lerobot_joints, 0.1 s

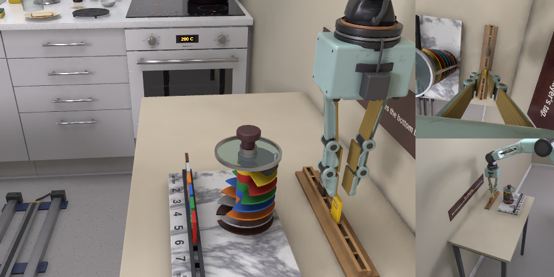R joints 11 58 59 0 64 76, 1025 -189 977, 0 0 -100, 100 5 0, 20. Torso joints 145. Base. Camera 779 -788 1377, 3 88 -47, 100 -4 0
{"j1.pos": 10.8, "j2.pos": 57.6, "j3.pos": 58.8, "j4.pos": 0.0, "j5.pos": 64.0, "j6.pos": 76.1, "grip.pos": 11, "t1.pos": 144.7, "forward.pos": 0.0, "left.pos": 0.0, "turn_left.pos": 0.0}

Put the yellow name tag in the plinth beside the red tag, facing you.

{"j1.pos": 10.8, "j2.pos": 58.2, "j3.pos": 58.9, "j4.pos": 0.1, "j5.pos": 63.2, "j6.pos": 76.4, "grip.pos": 11, "t1.pos": 144.6, "forward.pos": 0.0, "left.pos": -0.1, "turn_left.pos": 0.0}
